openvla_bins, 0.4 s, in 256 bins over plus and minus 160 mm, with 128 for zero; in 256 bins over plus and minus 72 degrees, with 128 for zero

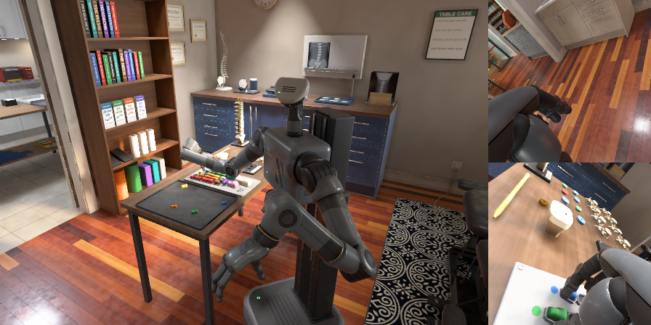R -238 33 1926, 4 90 44, 78 -31 54, 17, tips 17 22 123, 25 67 125, 6 44 70, -13 42 61. L -11 301 755, 1 92 39, 95 -13 29, 96, tips 17 13 122, 29 -106 123, 6 -107 125, -18 -107 121. Base. Camera 833, -1 -92 -39

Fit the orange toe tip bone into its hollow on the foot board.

116 131 92 125 92 110 38 127 130 128 128 128 128 128 128 131 128 127 132 128 128 128 128 128 128 255 128 128 128 128 128 128 128 128 128 128 128 128 128 128 128
